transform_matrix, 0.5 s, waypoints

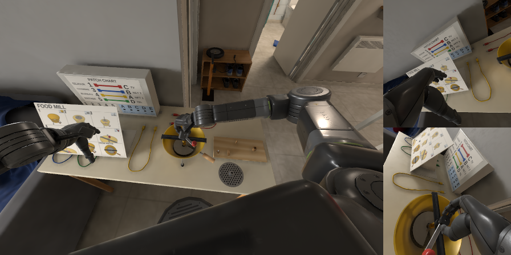R 432 -81 898, 0 0 -100, 83 56 0, 21, tips 13 28 124, 24 64 125, 6 64 124, -10 43 56, -22 41 51. L 385 253 1029, 0 0 -100, -100 0 0, 96, tips 15 12 123, 21 -106 124, 4 -106 125, -13 -107 122, -28 -104 102. Base. Head -16 54. Camera 61 -19 1467, 56 -16 -81, -27 -96 0
right matrix: -0.564 0.826 -0.001 0.432 0.826 0.564 -0.001 -0.081 0.000 -0.002 -1.000 0.898; gripper: 0.021; thumb: 0.013 0.028 0.124; index: 0.024 0.064 0.125; middle: 0.006 0.064 0.124; ring: -0.010 0.043 0.056; little: -0.022 0.041 0.051
left matrix: 0.002 -1.000 0.001 0.385 -1.000 -0.002 -0.002 0.253 0.002 -0.001 -1.000 1.029; gripper: 0.096; thumb: 0.015 0.012 0.123; index: 0.021 -0.106 0.124; middle: 0.004 -0.106 0.125; ring: -0.013 -0.107 0.122; little: -0.028 -0.104 0.102
base: 0.000 0.000 0.000
head: -0.273 0.947

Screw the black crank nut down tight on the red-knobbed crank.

right matrix: 0.459 0.889 -0.001 0.431 0.889 -0.459 -0.004 -0.081 -0.004 0.002 -1.000 0.893; gripper: 0.006; thumb: 0.019 0.047 0.118; index: 0.022 0.053 0.122; middle: 0.006 0.057 0.122; little: -0.021 0.041 0.052
left matrix: 0.002 -1.000 0.001 0.385 -1.000 -0.002 -0.003 0.254 0.003 -0.001 -1.000 1.029
